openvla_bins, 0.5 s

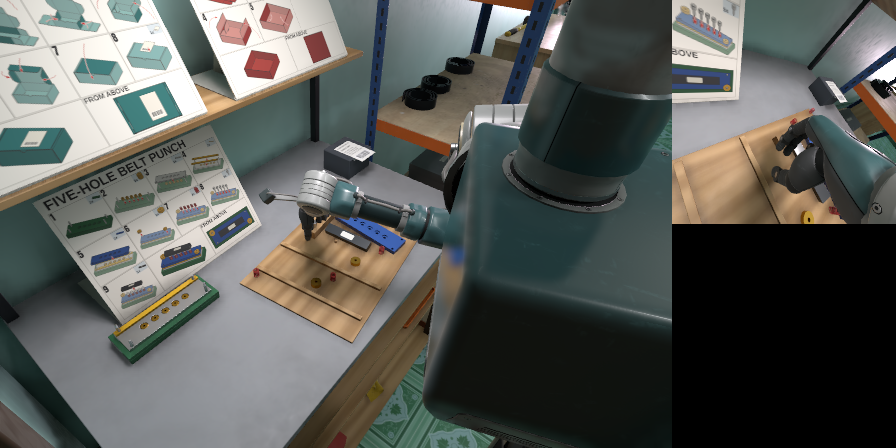R -70 16 973, -7 75 66, -5 -66 75, 23, tips 15 28 124, 23 66 126, 7 66 126, -10 40 66, -22 39 59. Base. Camera 736, 3 -75 -66

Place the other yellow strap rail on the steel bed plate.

209 98 169 126 169 164 60 128 128 128 128 128 128 128 128 128 128 128 128 128 128 128 128 128 128
